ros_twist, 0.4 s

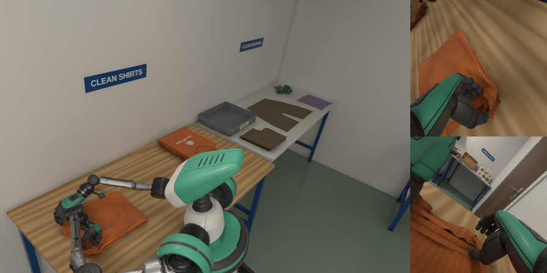R 703 19 838, 13 33 -94, 36 86 35, 42, tips 15 18 124, 21 75 125, 4 75 125, -12 76 122, -27 78 109. L 531 95 835, 12 30 -94, 35 88 33, 42, tips 15 -18 124, 21 -74 125, 5 -75 126, -13 -75 121, -27 -77 109. Base. Camera -82 810 1964, 19 -84 -51, -95 -28 11

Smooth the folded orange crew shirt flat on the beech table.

right_twist: {linear: {x: 0.025, y: 0.031, z: -0.001}, angular: {x: 0.00, y: 0.00, z: 0.00}}
right_gripper: {position: 0.042}
right_thumb: {thumb_x: 0.000, thumb_y: 0.000, thumb_z: 0.000}
right_index: {index_x: 0.000, index_y: 0.000, index_z: 0.000}
right_middle: {middle_x: 0.000, middle_y: 0.000, middle_z: 0.000}
right_ring: {ring_x: 0.000, ring_y: 0.000, ring_z: 0.000}
right_little: {little_x: 0.000, little_y: 0.000, little_z: 0.000}
left_twist: {linear: {x: 0.006, y: 0.039, z: -0.001}, angular: {x: 0.00, y: 0.00, z: 0.00}}
left_gripper: {position: 0.042}
left_thumb: {thumb_x: 0.000, thumb_y: 0.000, thumb_z: 0.000}
left_index: {index_x: 0.000, index_y: -0.001, index_z: 0.003}
left_middle: {middle_x: -0.003, middle_y: 0.001, middle_z: -0.003}
left_ring: {ring_x: 0.000, ring_y: 0.000, ring_z: 0.000}
left_little: {little_x: 0.000, little_y: 0.000, little_z: 0.000}
cmd_vel: {linear: {x: 0.000, y: 0.000}, angular: {z: 0.000}}
